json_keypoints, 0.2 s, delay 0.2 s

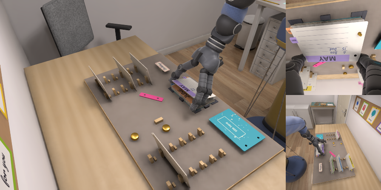R 752 -112 58, 53 -4 -85, 14 99 4, 144, tips 0 -90 175, 15 67 179, -15 86 179. Base. Camera 1160 328 571, -35 -66 -67, -87 50 -3
{"arm": {"points": [689.3, -107.2, 159.9, 740.4, -192.9, 54.3, 764.2, -31.0, 61.5], "thumb": [0.0, -89.9, 174.5], "index": [15.2, 66.8, 179.4], "middle": [-15.2, 85.8, 178.6]}, "base": [0.0, 0.0, 0.000]}

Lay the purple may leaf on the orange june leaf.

{"arm": {"points": [680.9, -106.7, 153.3, 741.7, -186.1, 53.7, 763.6, -39.3, 61.0], "thumb": [0.0, -84.2, 176.2], "index": [15.2, 56.9, 180.9], "middle": [-15.2, 85.9, 178.6]}, "base": [0.0, 0.1, 0.000]}
